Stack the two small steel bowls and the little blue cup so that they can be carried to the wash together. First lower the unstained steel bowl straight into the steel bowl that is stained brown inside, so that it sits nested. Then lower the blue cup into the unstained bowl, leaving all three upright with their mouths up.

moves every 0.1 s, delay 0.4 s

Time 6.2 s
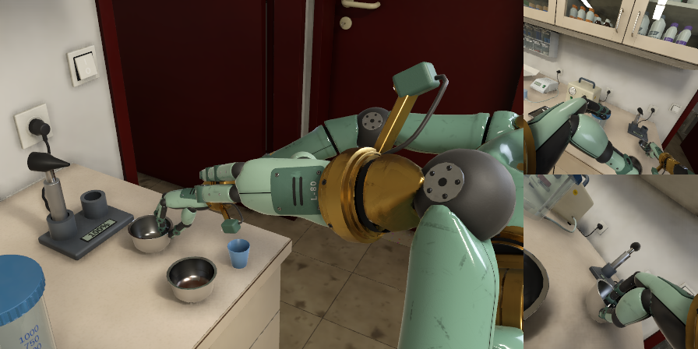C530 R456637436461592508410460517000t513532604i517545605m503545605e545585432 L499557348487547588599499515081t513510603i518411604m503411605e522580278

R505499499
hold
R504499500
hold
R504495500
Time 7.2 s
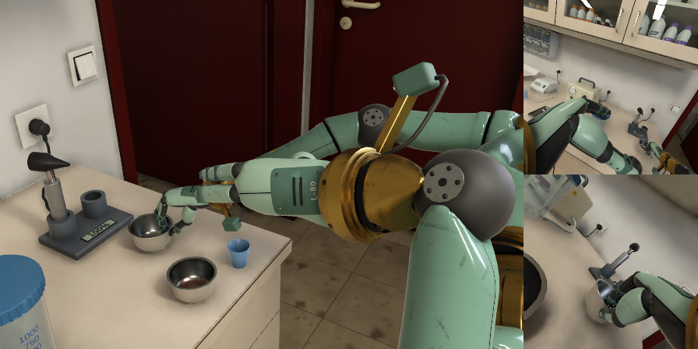C530 R456635436461592508410460517000t512532604i517545605m504544605e546584433 L499557348487547588599499515081t513510603i518411604m503411605e522580278

R530488463
R532496460500500501500
R531501461
R530504461
R525507467
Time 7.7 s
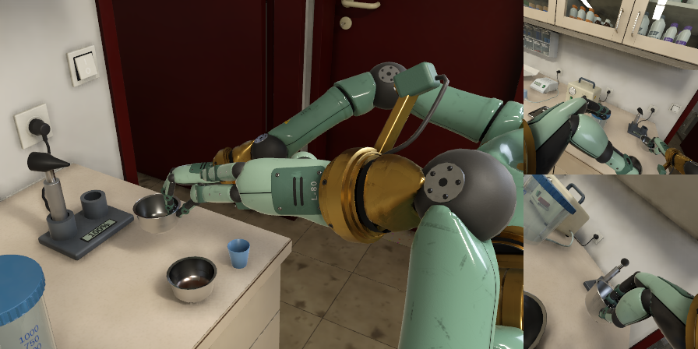C530 R464620426460591508410459517000t512532604i517545605m504544605e550569438 L499557348487547588599499515081t513510603i518411604m503411605e522580278

R517511479
R510510489500499500500
R505505496
hold
hold
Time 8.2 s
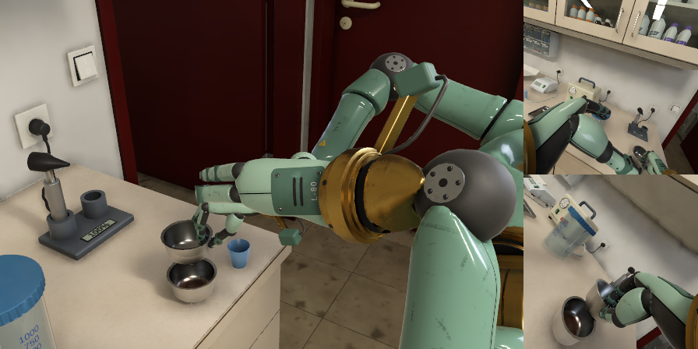C530 R478621406459591508411458517000t512532604i517545605m504544605e550565437 L499557348487547588599499515081t513510603i518411604m503411605e522580278

hold
hold
hold
R500500500
R499500501
hold
